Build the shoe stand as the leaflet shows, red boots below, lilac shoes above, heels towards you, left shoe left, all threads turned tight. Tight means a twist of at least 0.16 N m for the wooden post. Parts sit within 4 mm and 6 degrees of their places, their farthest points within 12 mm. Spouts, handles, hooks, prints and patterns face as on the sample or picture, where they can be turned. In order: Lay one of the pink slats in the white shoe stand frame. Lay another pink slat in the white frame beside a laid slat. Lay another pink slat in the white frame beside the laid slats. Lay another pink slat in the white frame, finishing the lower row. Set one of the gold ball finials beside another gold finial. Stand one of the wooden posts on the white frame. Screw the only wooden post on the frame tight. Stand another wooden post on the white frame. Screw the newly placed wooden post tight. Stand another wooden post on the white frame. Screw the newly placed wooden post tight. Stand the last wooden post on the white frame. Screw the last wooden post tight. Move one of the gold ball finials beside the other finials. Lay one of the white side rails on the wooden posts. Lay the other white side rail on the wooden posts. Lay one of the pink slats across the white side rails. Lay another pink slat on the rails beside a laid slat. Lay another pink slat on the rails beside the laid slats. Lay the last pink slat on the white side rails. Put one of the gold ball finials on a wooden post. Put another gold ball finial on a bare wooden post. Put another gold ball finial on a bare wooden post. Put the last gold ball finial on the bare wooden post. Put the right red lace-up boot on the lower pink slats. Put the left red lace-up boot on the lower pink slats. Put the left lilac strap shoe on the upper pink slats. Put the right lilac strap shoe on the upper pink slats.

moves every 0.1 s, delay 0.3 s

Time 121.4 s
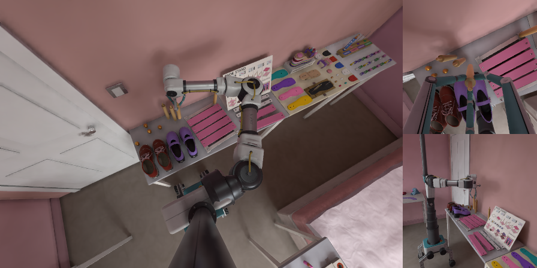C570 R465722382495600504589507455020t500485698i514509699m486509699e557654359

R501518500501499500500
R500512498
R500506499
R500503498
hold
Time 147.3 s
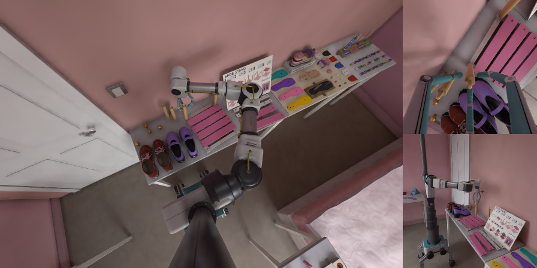C570 R472737390499600500557500418039t500474699i523513699m478513699e559663358

R500499499500517500500t500507497i491495496m510494496
R500499499500528500500t500511496i486492494m514491494
R499498499500544499500i487493495e499501500
R499498498500557499500
R499498498500566499500t500510497i487493495m514490494
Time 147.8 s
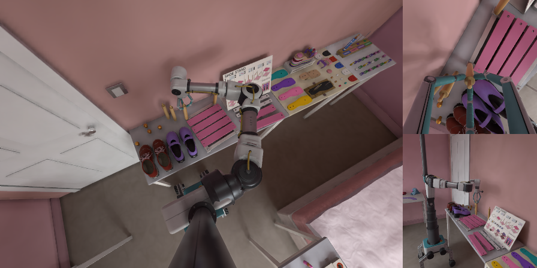C570 R472737389499600500546500411022t500482698i515508698m485509699e559663358

R500498498500570500500i486493495e501501500
R500498499500571500500t500511497
R500498499500572500500i485493495m514489494
R500498499499572500500m515489494
R500498499500572500500e499503500
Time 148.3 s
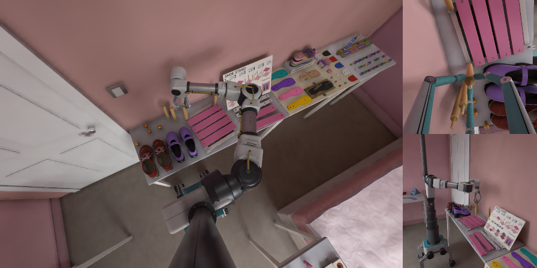C570 R472737389500600500456500410021t500483698i515508698m486509699e559664358

R500498499500572500500
R500498498500572499500
R500498498500572500500e499504500
R500498499499572500500
R500498499500572500500
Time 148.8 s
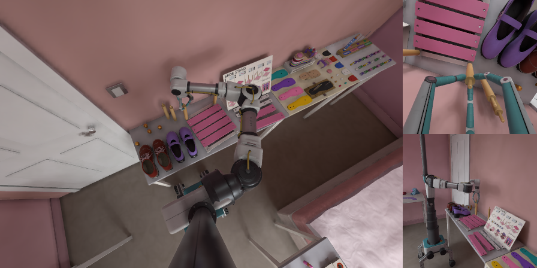C570 R473737389499600500402499480021t500483698i515508699m486509699e559665358

R500498499500572500500i484492494m514488494e499503500
R500498498500572500500
R500498498500572500500
R500498498499572500500e499503500
R500498499499572500500
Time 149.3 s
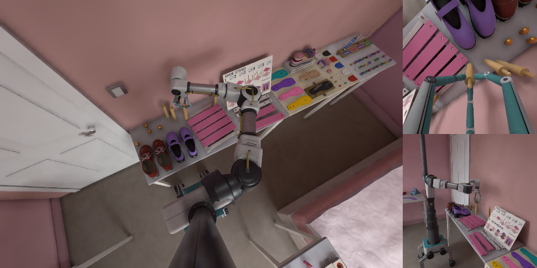C570 R473738389500600500439500579021t500483698i515508699m486509699e559667358

R500498499500572500500
R500498498500572499500
R500498498500572499500e501504499
R500498498500572500500
R500498498500572500500
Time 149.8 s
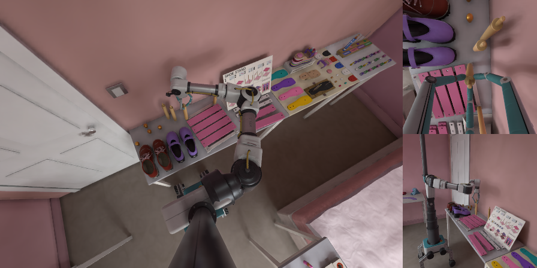C570 R473738389499600500535501594021t500483698i515508699m486509699e559669357

R500498498500568500500e501505499
R499498498500549500500i484494494m513488494
R499498498500528500500
hold
hold
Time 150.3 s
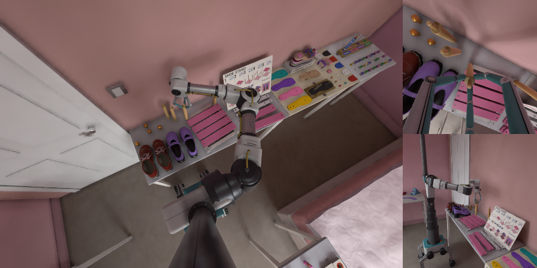C570 R473738389499600500597501526021t500483698i515508698m485508699e559670357

hold
hold
R500498498500498500500t500506498i492496497m507494497
R500498498500496500500t500499500i499500500m500500501
R500498498500493500500i501500500m499500500
R500498498500489500500t500499500i501501500m499501500
